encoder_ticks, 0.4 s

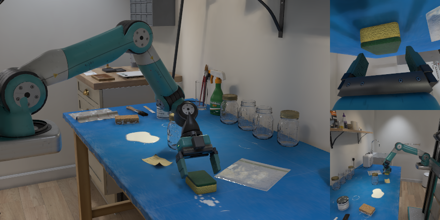R joints -10 64 91 46 30 85, 702 -188 52, -8 -65 -76, 99 -11 0, 94. Torso joints 681. Camera 156 -1118 512, 41 88 -25, 91 -42 -1
1931,2779,3082,2567,2384,3015,94,681

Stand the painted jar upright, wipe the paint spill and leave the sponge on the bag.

1942,2813,3068,2558,2362,3023,94,681
